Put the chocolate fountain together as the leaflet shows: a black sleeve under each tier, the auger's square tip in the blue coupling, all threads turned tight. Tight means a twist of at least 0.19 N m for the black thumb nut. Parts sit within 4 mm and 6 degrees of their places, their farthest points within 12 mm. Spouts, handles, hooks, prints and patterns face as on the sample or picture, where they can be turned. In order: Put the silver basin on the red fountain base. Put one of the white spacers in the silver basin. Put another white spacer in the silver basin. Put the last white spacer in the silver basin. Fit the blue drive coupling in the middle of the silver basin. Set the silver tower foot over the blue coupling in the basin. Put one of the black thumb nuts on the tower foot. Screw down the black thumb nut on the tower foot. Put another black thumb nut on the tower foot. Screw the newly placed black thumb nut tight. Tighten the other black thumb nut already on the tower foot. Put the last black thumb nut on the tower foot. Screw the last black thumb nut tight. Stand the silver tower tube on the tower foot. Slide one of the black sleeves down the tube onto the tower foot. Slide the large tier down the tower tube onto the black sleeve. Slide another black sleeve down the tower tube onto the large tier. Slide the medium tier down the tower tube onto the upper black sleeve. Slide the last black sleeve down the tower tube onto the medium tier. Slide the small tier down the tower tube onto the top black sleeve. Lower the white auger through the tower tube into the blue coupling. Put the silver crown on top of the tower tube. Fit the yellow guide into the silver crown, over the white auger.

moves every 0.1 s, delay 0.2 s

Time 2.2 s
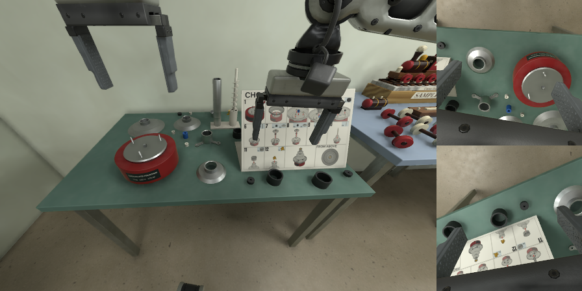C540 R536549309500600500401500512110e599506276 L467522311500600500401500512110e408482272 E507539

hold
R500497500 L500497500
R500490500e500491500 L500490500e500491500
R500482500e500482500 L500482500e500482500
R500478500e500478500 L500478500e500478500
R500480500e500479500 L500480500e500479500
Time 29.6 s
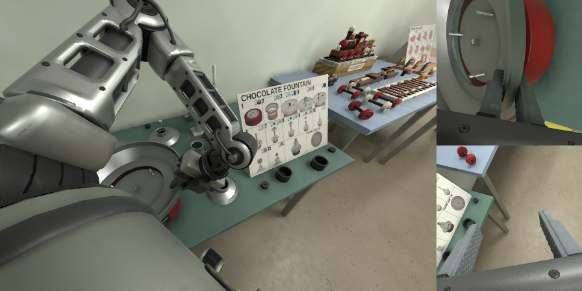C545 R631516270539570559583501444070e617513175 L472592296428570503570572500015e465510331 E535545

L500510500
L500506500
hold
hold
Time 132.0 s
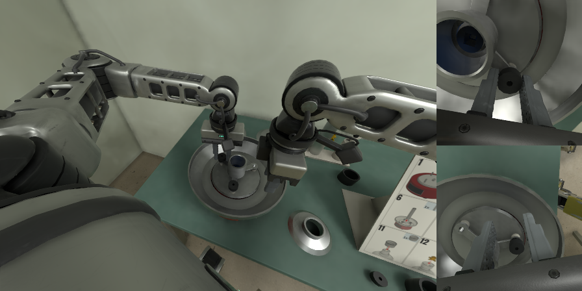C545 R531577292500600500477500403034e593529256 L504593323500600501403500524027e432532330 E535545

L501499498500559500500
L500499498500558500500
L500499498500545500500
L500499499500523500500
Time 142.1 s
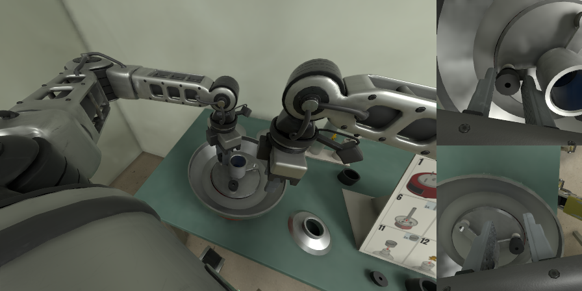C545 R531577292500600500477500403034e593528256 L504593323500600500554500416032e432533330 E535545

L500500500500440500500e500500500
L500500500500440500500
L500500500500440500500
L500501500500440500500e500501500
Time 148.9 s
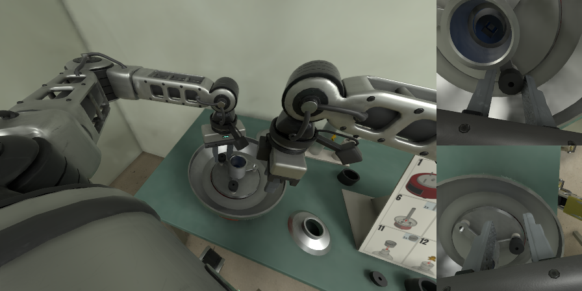C545 R531577292500600500477500403034e593529256 L504593323500600500405500468032e432533330 E535545

hold
hold
L500500500500500500468
hold
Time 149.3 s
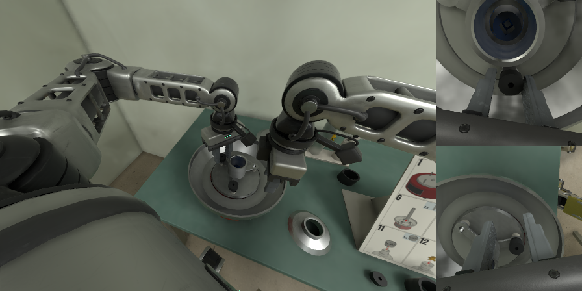C545 R531577292500600500477500403034e593529256 L504593323500600500413500450032e432534330 E535545

hold
hold
L501500501500504499500e500495500
L501500501500522499500
L501500501500542499500
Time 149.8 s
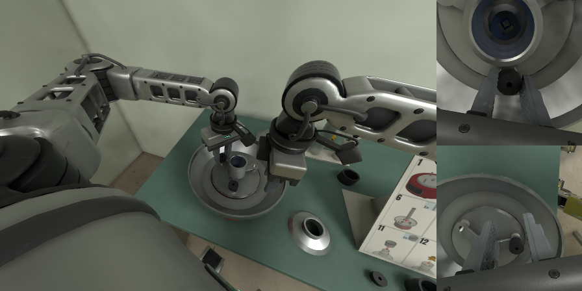C545 R531577292500600500477500403034e593529256 L504593323500600500413500451027e432534330 E535545

L502500501500551499500
L502500501500550499500
L501500501500532499500
L501500501500513499500
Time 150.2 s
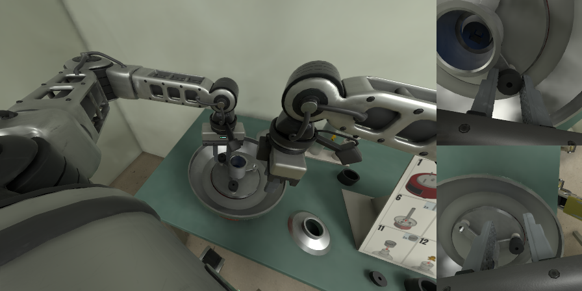C545 R531577292500600500477500403034e593529256 L504593323500600500400500507027e432533330 E535545

hold
hold
L501500501500516499500
L501500501500530499500
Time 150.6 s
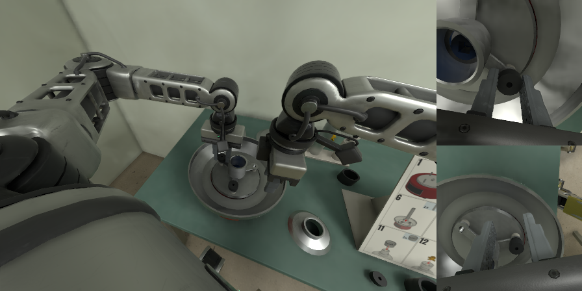C545 R531577292500600500477500403034e593529256 L504593323500600500403500526027e432533330 E535545

L501500501500524499500
hold
hold
hold
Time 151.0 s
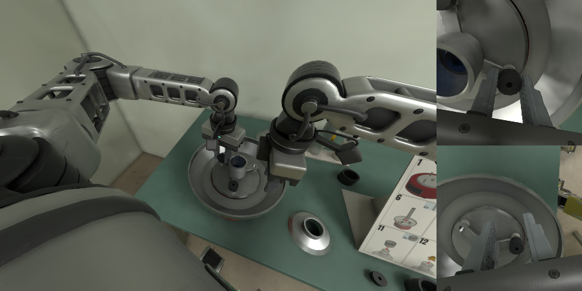C545 R531577292500600500477500403034e593529256 L504593323500600500415500553027e432533330 E535545

L501500501500522499500e500495500
L501500501500544499500
L501500501500553499500
L501500501500550499500
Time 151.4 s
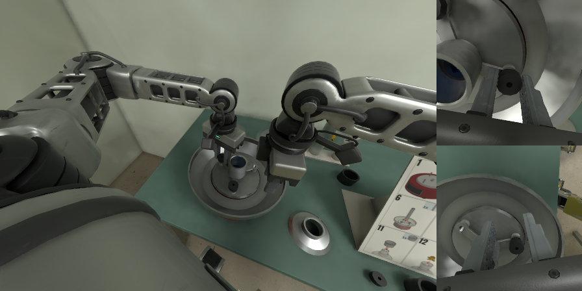C545 R531577292500600500477500403034e593529256 L504594323500600500428500570027e432533330 E535545

L501500501500532499500
hold
L501500501500503500500
hold
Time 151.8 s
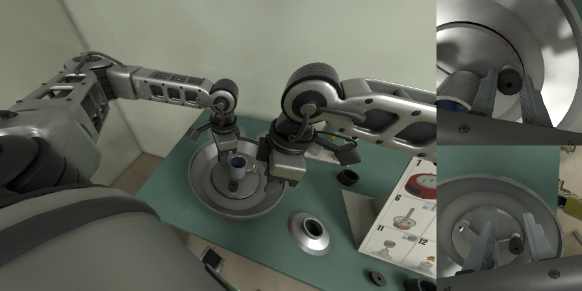C545 R531578292500600500477500403034e593529256 L504594323500600500477500597027e432533330 E535545

hold
L501500501500500499510
L501500501500500499505
L500500500500496500500
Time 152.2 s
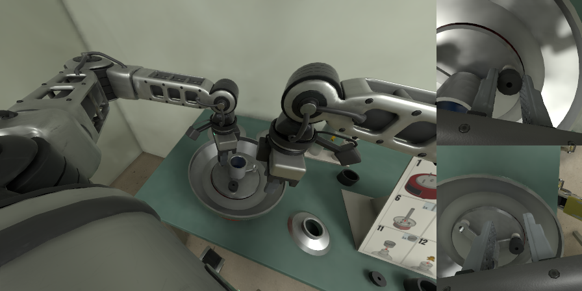C545 R531578292500600500477500403034e593529256 L504594323500600500478500598028e432533330 E535545

L500500500500477500500
L500500500500457500500
L500500500500447500500e501499500
L500500500500445500500
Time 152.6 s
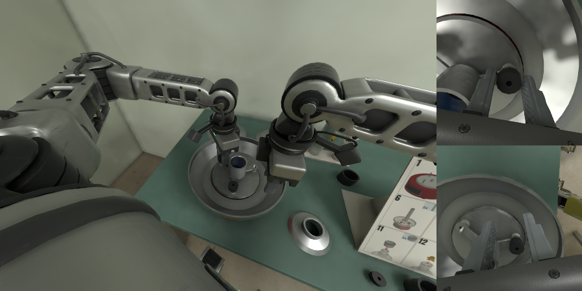C545 R531578292500600500477500403034e593529256 L504594323501600500456500590032e432533330 E535545

L500500500500444500500
L500501500499444500500
L500500500499445500500e499500500
L500499500500448500500
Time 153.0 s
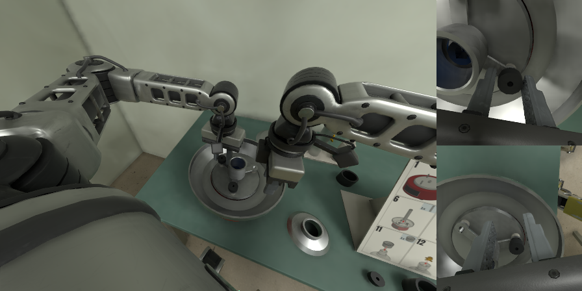C545 R531579292500600500477500403034e593530256 L504595323500600500405500530032e432535330 E535545

L500499500500467500500
L500500499500488500500
hold
L500500500
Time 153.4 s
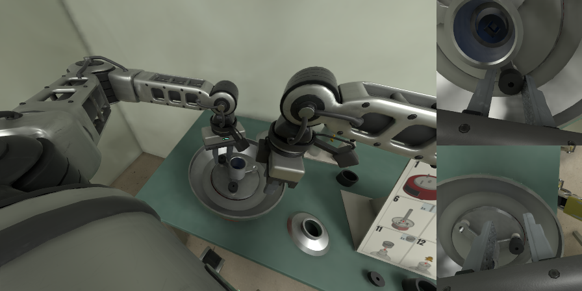C545 R531579292500600500477500403034e593530256 L504595323500600500404500471032e432535330 E535545

L500500500500500500468
hold
hold
hold
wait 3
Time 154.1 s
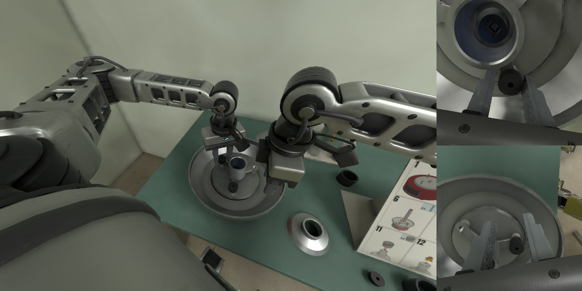C545 R531579292500600500477500403034e593530256 L504595323500600500404500471032e432535330 E535545

hold
L501500501500504499500
L501500501500522499500
L501500501500542499500
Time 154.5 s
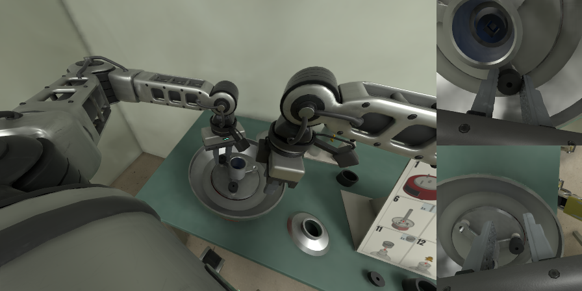C545 R531579292500600500477500403034e593530256 L504595323500600500404500471027e432535330 E535545

L501500501500551499500e500498500
L501500501500550499500
L501500501500532499500
L501500501500513499500
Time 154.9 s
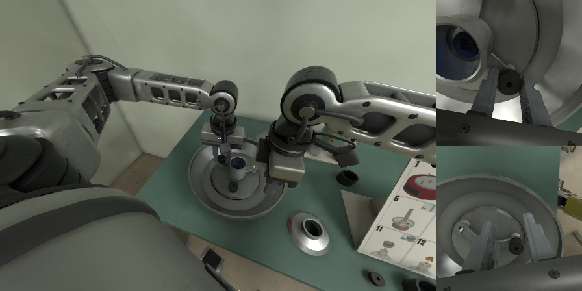C545 R531578292500600500477500403034e593529256 L504595323500600500404500529027e432534330 E535545

hold
hold
L501500501500521499500
L501500501500543499500
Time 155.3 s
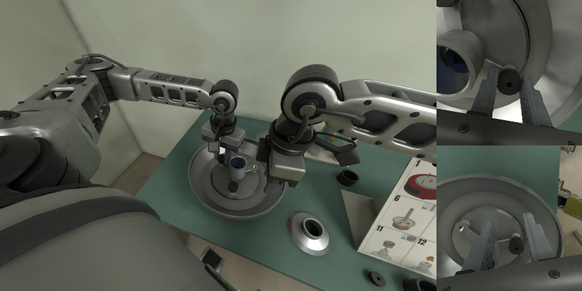C545 R531578292500600500477500403034e593529256 L504595323500600500412500548027e432534330 E535545

L501500501500553499500e500497500
L501500501500550499500
L501500501500532499500
L501500501500513499500
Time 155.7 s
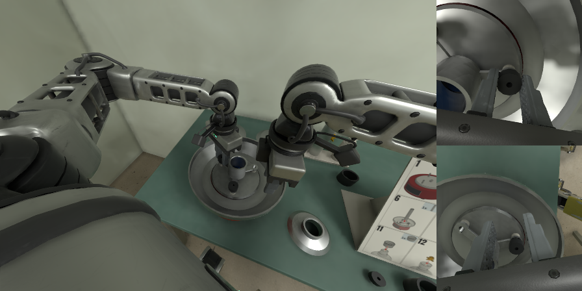C545 R531578292500600500477500403034e593529256 L504594323500600500453500588027e432533330 E535545

hold
hold
L501500501500500499510
L501500501500500499505
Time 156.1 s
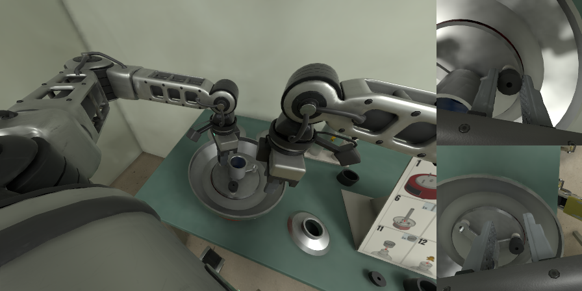C545 R531578292500600500477500403034e593529256 L504594323500600500471500596027e432533330 E535545

hold
hold
L500500500500496500500
L500500500500478500500
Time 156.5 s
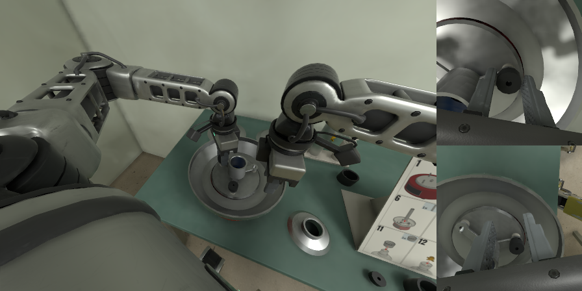C545 R531578292500600500477500403034e593529256 L504594323501600500471500596032e432533330 E535545

L500500500500459500500
L500500500499449500500
L500500500499447500500e500500500
L500500500500447500500
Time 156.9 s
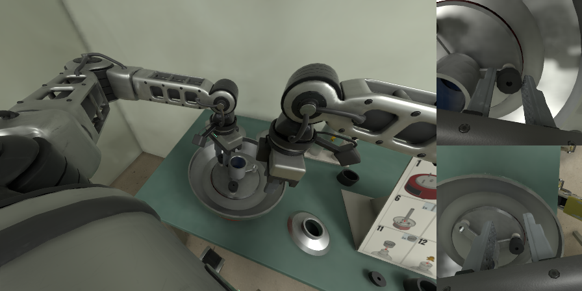C545 R531578292500600500477500403034e593529256 L504594323500600500436500577032e432533330 E535545

L500500500500447500500
L500500500500447500500
L500500500500450500500e500499500
L500500500500468500500
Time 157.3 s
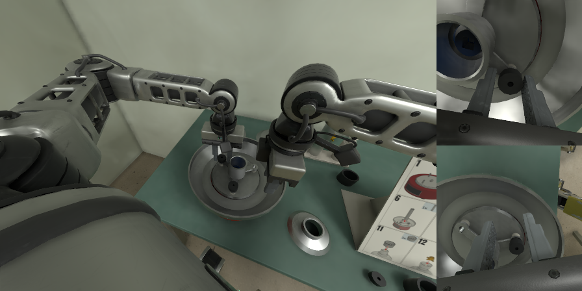C545 R531578292500600500477500403034e593529256 L504594323500600500400500509032e432534330 E535545

hold
hold
hold
L500500499500500500469
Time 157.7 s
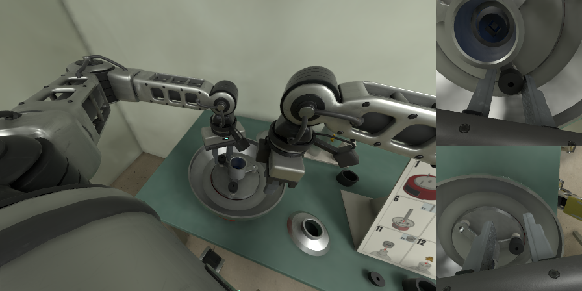C545 R531579292500600500477500403034e593530256 L504595323500600500404500471032e432534330 E535545

hold
hold
hold
L501500500500504499500
L501500500500522499500
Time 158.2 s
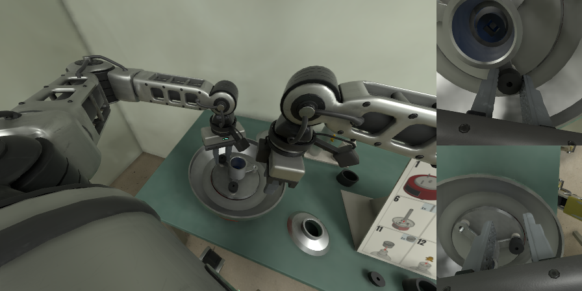C545 R531579292500600500477500403034e593530256 L504595323500600500404500471027e432534330 E535545

L502500500500542499500
L501500500500551499500
L501500500500549499500
L501500500500532500500
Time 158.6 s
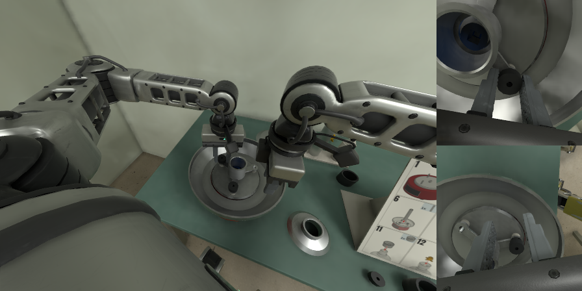C545 R531579292500600500477500403034e593530256 L504595323500600500401500511027e432535330 E535545

hold
hold
hold
L501500500500521499500e500496500
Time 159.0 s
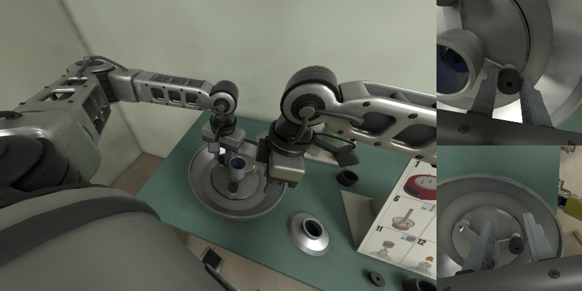C545 R531579292500600500477500403034e593529256 L504595323500600500412500548027e432535330 E535545

L501500500500543499500
L501500500500553500500
L501500500500550500500
L501500500500531500500
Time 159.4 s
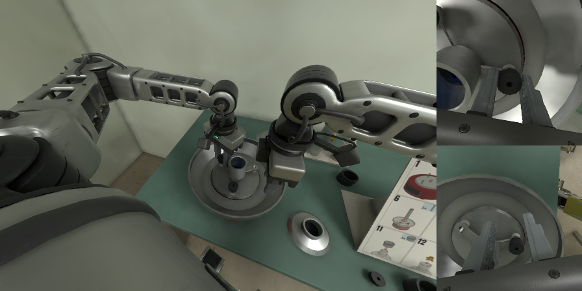C545 R531578292500600500477500403034e593529256 L504595323500600500438500578027e432533330 E535545

L501500501500511500500
hold
hold
L501500501500500500510
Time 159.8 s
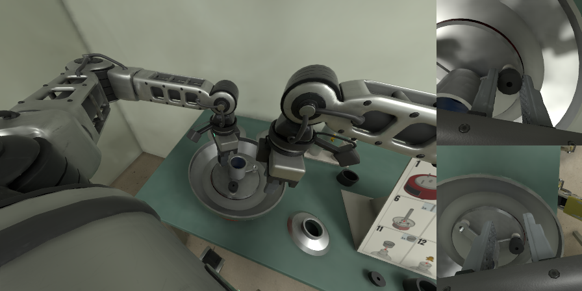C545 R531578292500600500477500403034e593529256 L504595323500600500471500596027e433534330 E535545

L501500501500500500505
L500500500500496500500
L499500500500477500500
L499500500500458500500e499498500
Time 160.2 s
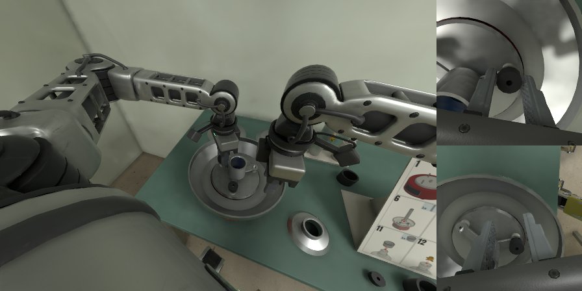C545 R531578292500600500477500403034e593529256 L504595323500600500471500596032e433534330 E535545

L500501500500449500500
L500500500500447500500
L500500500499447500500
L500500500500447499500
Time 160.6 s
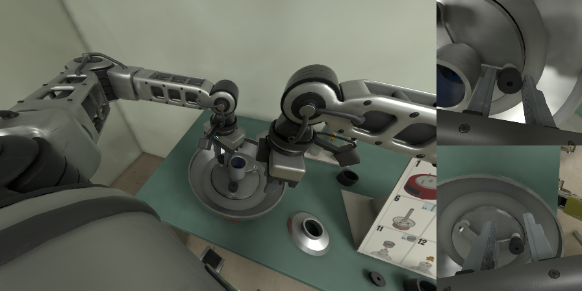C545 R531578292500600500477500403034e593529256 L504595323500600500422500563032e432533330 E535545

L500500500500447500500e499500500
L500500500500450500500
L500500500500468500500
hold
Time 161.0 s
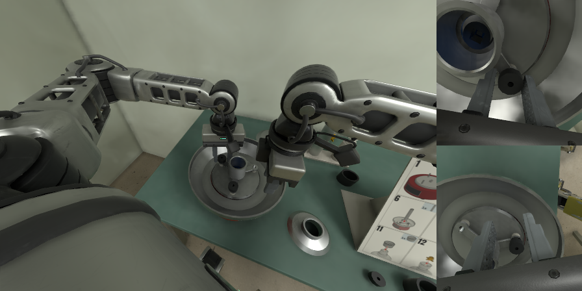C545 R531578292500600500477500403034e593529256 L504595323500600500401500490032e432534330 E535545

hold
hold
L500500500500500500469
hold
hold
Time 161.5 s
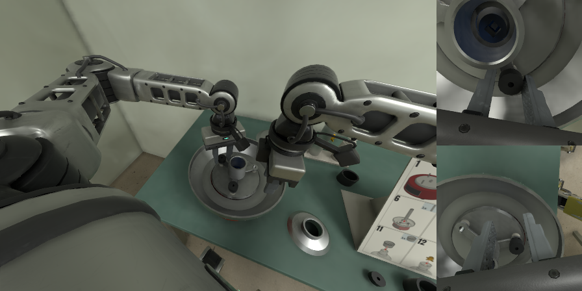C545 R531578292500600500477500403034e593529256 L504595323500600500404500471032e432534330 E535545

hold
L501500500500512499500
L501500500500533499500
L501500500500548500500e501496501
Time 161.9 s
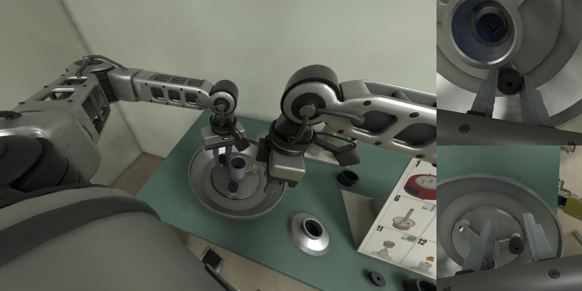C545 R531578292500600500477500403034e593529256 L504595323500600500404500471027e432534330 E535545

L501500500500552500500
L501500500500541500500
L501500500500521500500
hold
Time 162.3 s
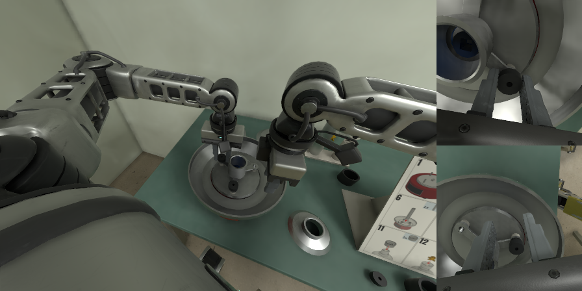C545 R531577292500600500477500403034e593529256 L504593323500600500405500530027e432532330 E535545

hold
L501500500500522500500
L501500500500544500500
L501500500500553500500
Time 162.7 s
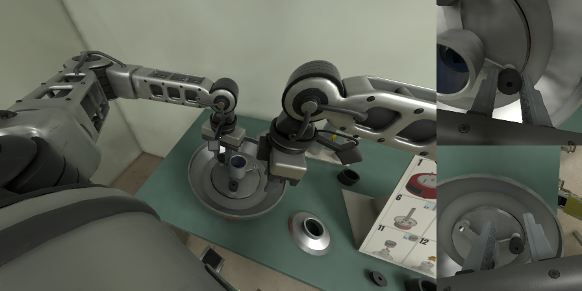C545 R531577292500600500477500403034e593529256 L504594323500600500412500547027e432532330 E535545

L501500500500550500500e500496501
L500500500500533500500
L500500500500513500500
hold
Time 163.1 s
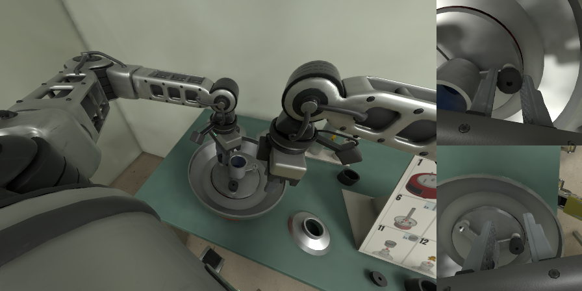C545 R531577292500600500477500403034e593529256 L504594323500600500460500592028e433532330 E535545

hold
L499500500500517500500
L499500500500531500500
L499500501500523500500
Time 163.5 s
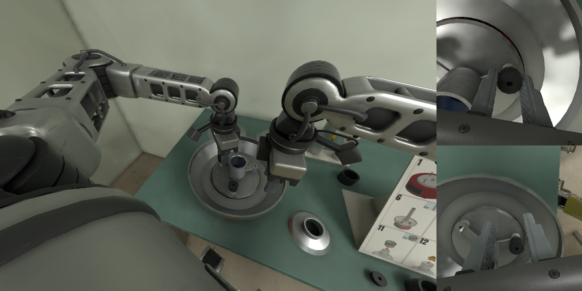C545 R531577292500600500477500403034e593529256 L504594323500600500471500596027e433532330 E535545

L500500501500510500500
hold
L500500501
R500500500500500500497 L500500501501501500510
